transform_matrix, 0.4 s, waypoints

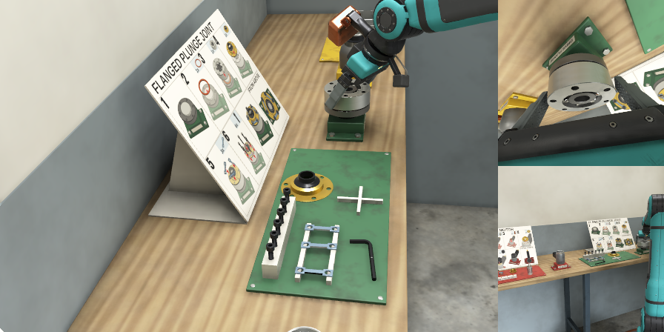R 607 -505 887, 43 -32 -84, 61 79 0, 110. Camera 654 687 1427, 13 -85 -51, -99 -11 -8
matrix: -0.667 0.608 0.431 0.607 0.514 0.794 -0.324 -0.505 -0.539 0.005 -0.842 0.887; gripper: 0.110

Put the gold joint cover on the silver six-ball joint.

matrix: -0.674 0.600 0.431 0.612 0.505 0.800 -0.324 -0.492 -0.539 0.000 -0.842 0.933
